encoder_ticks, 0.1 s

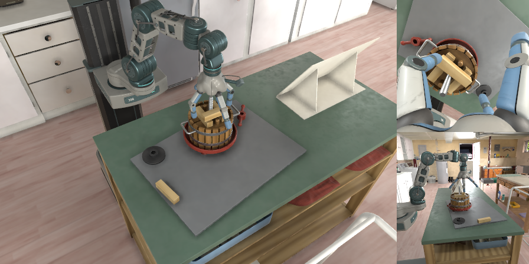R joints -13 -5 16 82 1 82 111, 601 157 1074, 1 0 -100, -8 -100 0, 124, tips 0 -73 158, 122 0 140, 0 71 158, -122 0 139. Torso joints 582. Base. Camera 1322 -326 1832, -60 36 -71, 52 86 -1
1902,1990,2229,2976,2062,2981,3314,124,0,-73,158,122,0,140,0,71,158,-122,0,139,582,0,0,2048

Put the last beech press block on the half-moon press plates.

1931,2027,2238,2965,2042,2970,3364,125,0,-73,157,121,0,140,0,71,158,-122,0,139,582,0,0,2048
